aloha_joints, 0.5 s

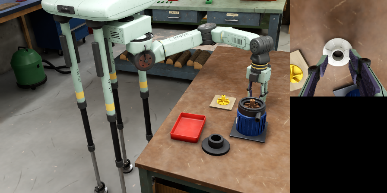R joints -61 98 83 93 82 96 -113, 750 134 50, 1 0 -100, 99 -16 1, 45. Torso joints 618. Base. Camera 1107 -1028 752, -56 66 -50, 79 61 -8
[-1.071, 1.704, 1.445, 1.620, 1.435, 1.681, -1.975, 0.37, 0.618, 0.000, 0.000, 0.000]

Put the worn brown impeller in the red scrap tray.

[-1.079, 1.815, 1.284, 1.769, 1.423, 1.607, -2.150, 0.37, 0.618, 0.000, 0.000, 0.000]
